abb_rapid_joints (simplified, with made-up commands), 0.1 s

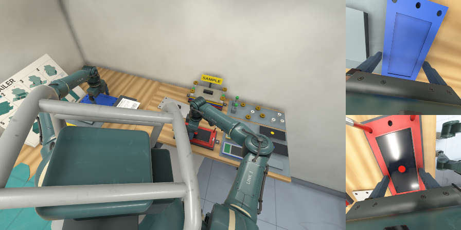R joints 88 10 -100 72 -89 79 -34, 515 -15 888, 0 0 -100, -99 -11 0, 80. L joints 98 62 -122 54 -72 73 -96, 489 574 887, 0 0 -100, 99 11 0, 110. Torso joints 391. Base. Camera -7 -118 1654, 58 25 -77, 42 -91 2
T_ROB_R: MoveAbsJ [87.8,10.4,-99.9,72.4,-89.2,79.5,-34.2], v10, fine, tool0;
T_ROB_R: g_MoveTo 80.3;
T_ROB_L: MoveAbsJ [98.0,62.2,-121.5,53.9,-71.8,72.6,-95.9], v10, fine, tool0;
T_ROB_L: g_MoveTo 110.0;
Set_torso [390.9];
Set_base [0.0,0.0,0.0];

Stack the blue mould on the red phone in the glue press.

T_ROB_L: MoveAbsJ [97.2,62.0,-121.4,53.6,-71.6,72.0,-96.0], v40, fine, tool0;
Set_base [0.0,-0.2,0.0];
